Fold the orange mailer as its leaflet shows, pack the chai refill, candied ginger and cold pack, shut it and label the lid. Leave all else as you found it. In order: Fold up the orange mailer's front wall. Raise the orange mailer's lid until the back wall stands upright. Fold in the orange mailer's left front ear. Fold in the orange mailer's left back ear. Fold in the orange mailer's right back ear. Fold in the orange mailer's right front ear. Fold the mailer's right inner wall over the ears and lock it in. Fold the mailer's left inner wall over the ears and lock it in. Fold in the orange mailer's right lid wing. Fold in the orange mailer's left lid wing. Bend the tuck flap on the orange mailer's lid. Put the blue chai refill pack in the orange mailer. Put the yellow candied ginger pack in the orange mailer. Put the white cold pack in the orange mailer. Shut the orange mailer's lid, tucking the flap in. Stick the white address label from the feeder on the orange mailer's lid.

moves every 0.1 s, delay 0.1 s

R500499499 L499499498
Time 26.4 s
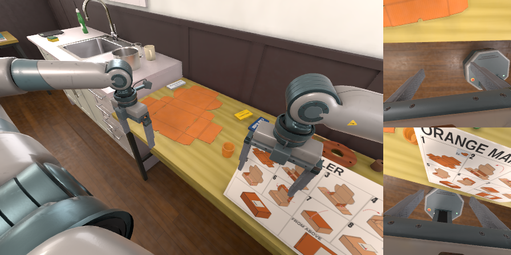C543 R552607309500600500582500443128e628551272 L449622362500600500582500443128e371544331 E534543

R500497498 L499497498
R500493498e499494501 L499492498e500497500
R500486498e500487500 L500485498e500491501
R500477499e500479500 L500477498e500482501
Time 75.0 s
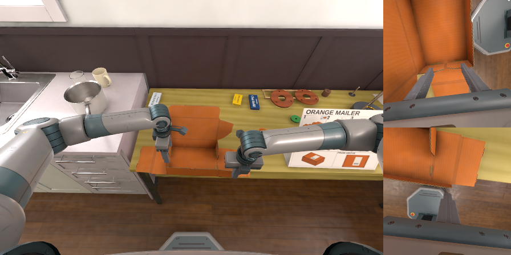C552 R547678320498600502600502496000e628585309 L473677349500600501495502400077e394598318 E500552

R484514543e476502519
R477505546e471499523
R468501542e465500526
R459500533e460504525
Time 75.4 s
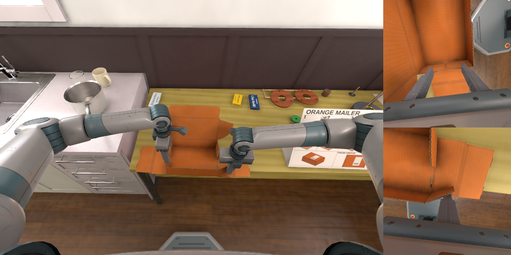C552 R543686331499600500600501496000e621588314 L473677348500600502495502400077e394598318 E500552

R452500521e457507523
R448500508e456510520
R450500492e461512515
R457500481
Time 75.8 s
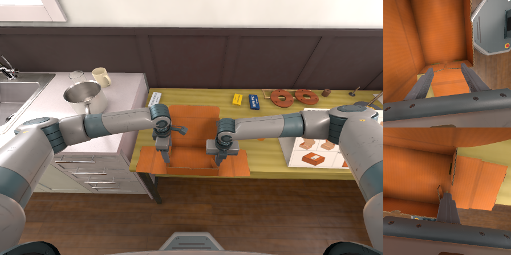C552 R530686339499600500600501496000e608590321 L473677348500600501495501400077e394598318 E500552

R472500482
R485500488
R495500495
R498498501
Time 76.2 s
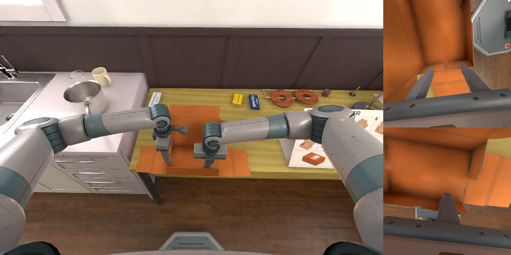C552 R519686334499600500600501496000e600593324 L474677348501600501495501400077e395598318 E500552

R495490513
R492479525501500500500
R498461523503500500500
R506449512505500500500e512468508
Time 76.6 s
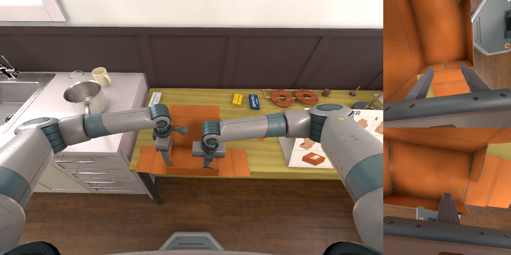C552 R517683337499600500600501496000e598591325 L473677348500600501495501400077e394598318 E500552

R509457502
R507474499503500500500
hold
hold
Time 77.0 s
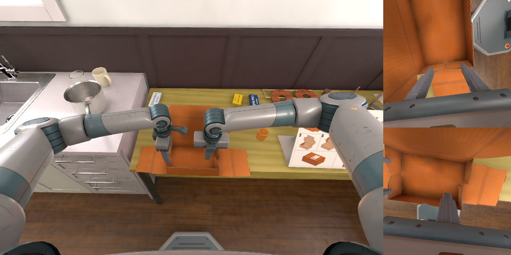C552 R519670339498600505600502496000e602583327 L473677348501600501495502400077e395598318 E500552

hold
hold
R516502492504501503500
R532504484508501505500
